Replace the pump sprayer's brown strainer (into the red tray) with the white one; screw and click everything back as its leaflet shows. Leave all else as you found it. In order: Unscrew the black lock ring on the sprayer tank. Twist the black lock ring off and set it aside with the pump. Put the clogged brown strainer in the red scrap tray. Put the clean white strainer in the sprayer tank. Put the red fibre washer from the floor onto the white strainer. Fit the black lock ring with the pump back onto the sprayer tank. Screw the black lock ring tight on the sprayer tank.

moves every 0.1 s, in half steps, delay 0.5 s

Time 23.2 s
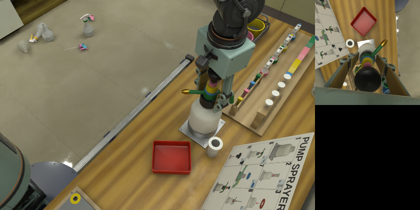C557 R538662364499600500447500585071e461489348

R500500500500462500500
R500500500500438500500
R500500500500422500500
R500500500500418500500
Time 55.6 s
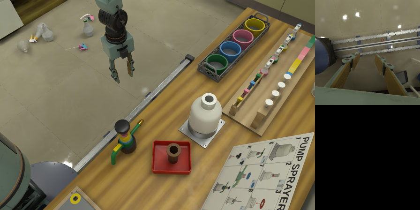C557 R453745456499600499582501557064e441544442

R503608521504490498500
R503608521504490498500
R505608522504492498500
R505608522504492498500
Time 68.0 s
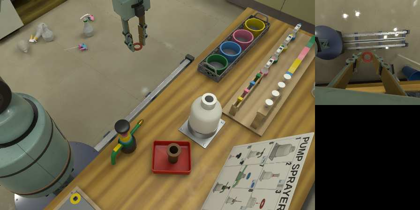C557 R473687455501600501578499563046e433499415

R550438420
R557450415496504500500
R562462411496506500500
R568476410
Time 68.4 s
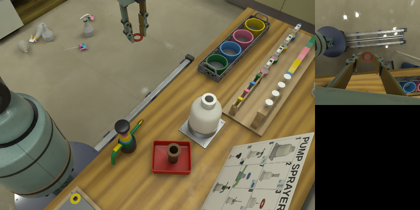C557 R476666445501600501580499560046e421488397

R570486409494504499500
R572496411494504499500
R573502409495504497500
R575506410495504497500
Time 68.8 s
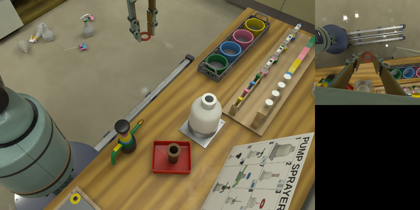C557 R486652428500600502582499558046e417483383

R574508412495504497500
R574510412495504497500
R574510412497504498500
R569508416497504498500
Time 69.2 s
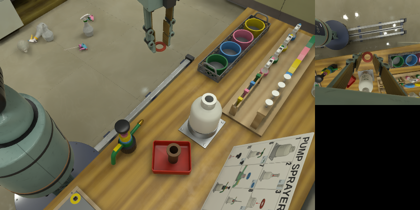C557 R500649410499600502584500555046e422484375

R564508424497504498500
R546504444
R532502463496502495500
R515500483
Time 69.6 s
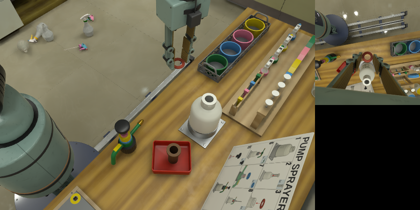C557 R515650391499600501585500553046e432486369

R506500494
hold
R500500500
hold
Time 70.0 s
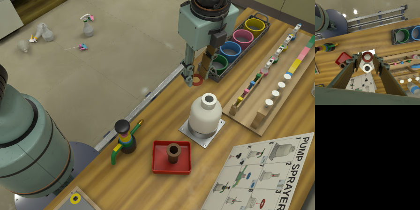C557 R528652376498600502586501551046e441490363

hold
R505502492
R513504482
R526506466
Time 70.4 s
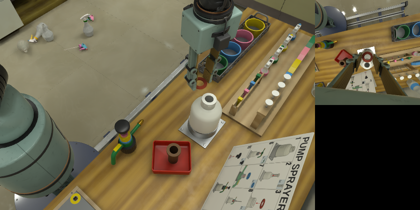C557 R530652374501600500586500550046e441490363

R532508456
R530516460
R523522470
R512522484
R504520493
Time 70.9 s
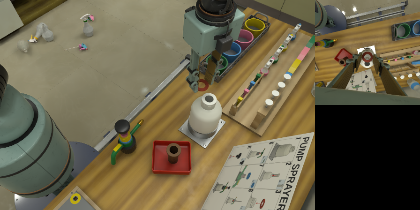C557 R532653372500600500586500550046e442490362

R500516500
R499512502
hold
R500504500
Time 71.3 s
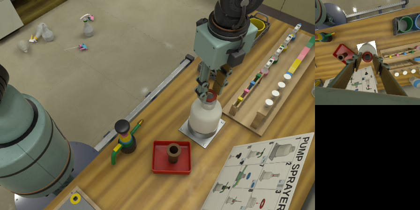C557 R538656364500600501586500550046e448493359

hold
hold
R500504500500500500520
hold
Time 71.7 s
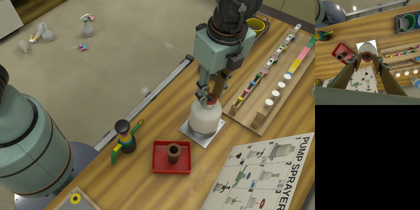C557 R538659364500600500586500550046e450495359

hold
hold
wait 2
R500494500
R500482500
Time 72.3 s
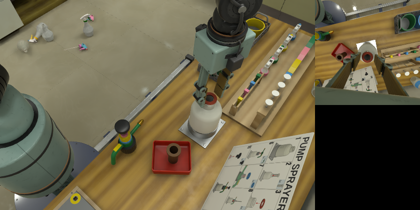C557 R538659364500600500586500550065e451495359

R483470504500508500514
R455466508500520500500
R424468512500534500500
R406474515500542500500
R397482518501546503500
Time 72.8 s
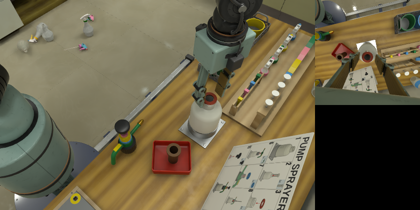C557 R538658364500600500586500550066e450495359

R394488519501548503500
R398492517501548503500
R405496516502544504500
R426504513501534506500
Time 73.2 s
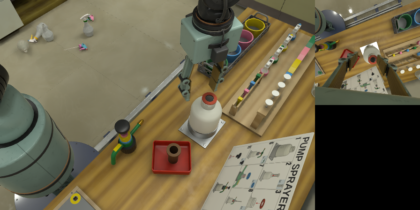C557 R527652365501600500594499534080e440489359

R451510507501522506500
R476510504501510506500
R492506502
R499502502501500503500
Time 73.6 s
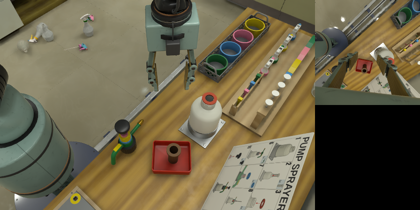C557 R505649369502600500600497500080e422482360

R500500500
hold
B496500500
B486500500
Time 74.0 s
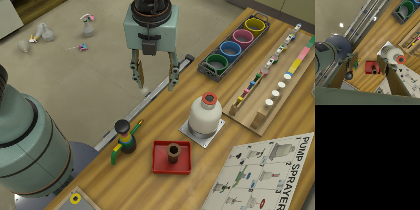C557 R496651370501600500599499486080e414480360

B472500501
B458500501
B449501501
B444501501
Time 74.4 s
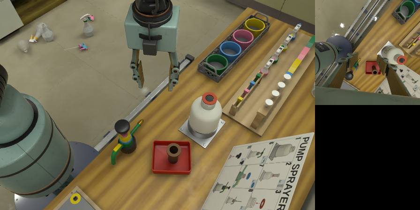C557 R496651371500600500599500486080e415480360

B446501501
B451501501
B461500500
B475500500
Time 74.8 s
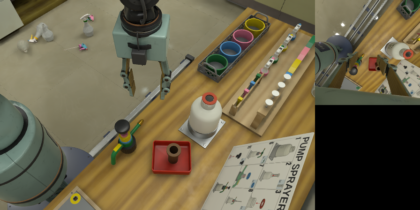C557 R488651361500600500599500486080e409480352

B490501500
hold
hold
hold
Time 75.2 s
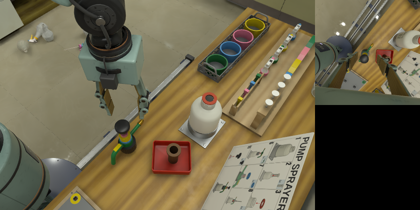C557 R473651344501600500599500486080e394480335

hold
hold
R501512498
R502528497
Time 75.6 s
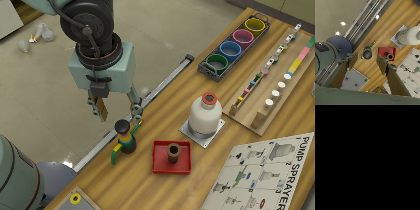C557 R470651341501600500599499486080e390480329

R504554498
R503572499
R500586500
R500588500
R500588500
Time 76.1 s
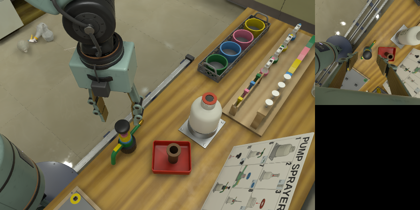C557 R471652341500600500599500486080e391480330

R500588500
R500584500
R500578500
R500558500
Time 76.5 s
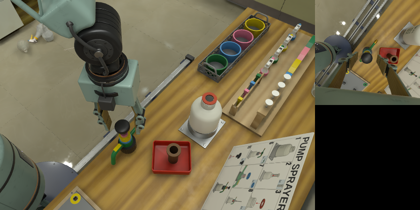C557 R471666340500600500599500486080e404485331

R498536499
R500514500
R500504500
hold
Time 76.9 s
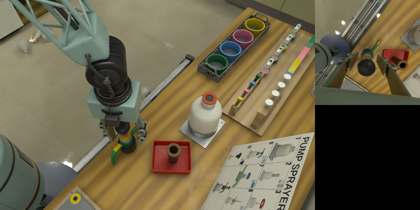C557 R471685340499600500599501486080e422493334

R500500500500500500465
hold
hold
hold
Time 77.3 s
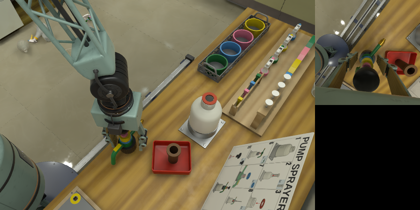C557 R471694340500600500599500486080e431498335

hold
hold
hold
hold
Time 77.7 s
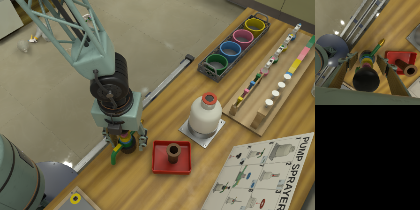C557 R471694340500600500599500486076e431498335

R500488500
R502470501
R511444505
R525424509500502500500
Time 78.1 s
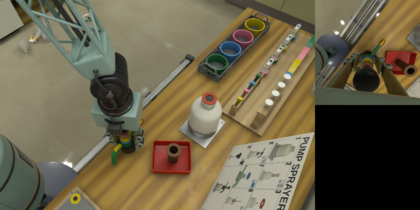C557 R471694340500600500599500486057e431498335

R541412514
R557412519500504500500
R570420524500504500500
R576426529500504500500
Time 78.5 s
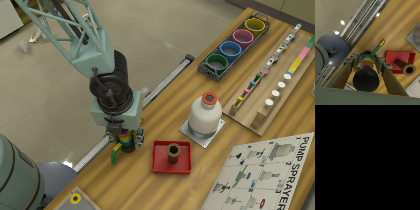C557 R471691340500600500599500486057e428497335

R581430529500504500500
R584434528501506498500
R588440529
R590444533501504498500
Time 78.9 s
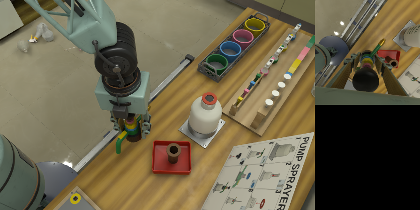C557 R479674343500600500599500484057e416490334

R594448535501506498500
R597452534502506497500
R598458532502506497500
R598464532
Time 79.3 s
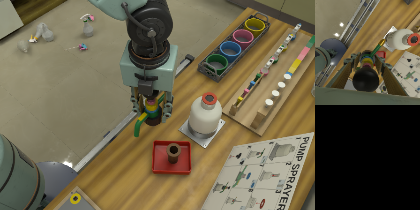C557 R495658349499600500598500481057e414489335

R595480533500504496500
R584496531500506496500
R559512522
R530520512
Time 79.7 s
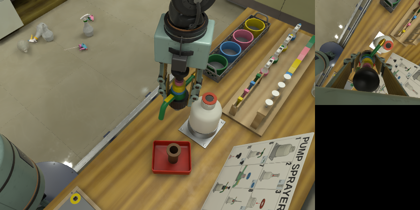C557 R515647356499600500597501477057e421493338

R510516504502500497500
hold
hold
hold
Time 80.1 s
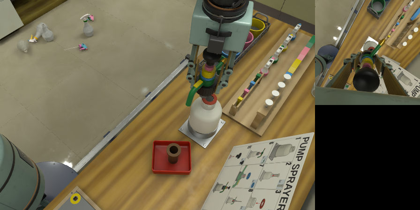C557 R534641362499600500596501474057e433500342

hold
hold
hold
R500508500
